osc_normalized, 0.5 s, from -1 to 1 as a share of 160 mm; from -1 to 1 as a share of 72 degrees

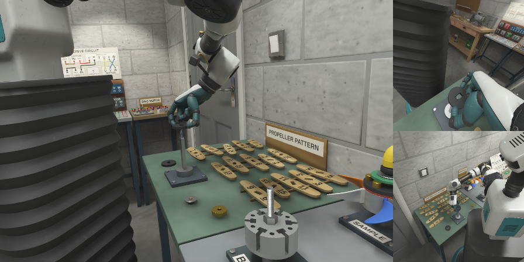R 216 -288 160, -38 10 -92, 27 96 0, 32, tips 16 15 109, 15 79 110, 6 45 63, -10 43 56, -22 42 51. Base. Camera -444 -667 322, 87 43 -22, 43 -90 -7

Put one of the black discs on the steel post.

[-0.002, 0.005, -0.156, 0.000, -0.005, 0.000, 0.64, 0.000, 0.000, 0.000, 0.000, 0.000, 0.000, 0.000, 0.000, 0.000, 0.000, 0.000, 0.000, 0.000, 0.000, 0.000, 0.000, 0.000, 0.000]
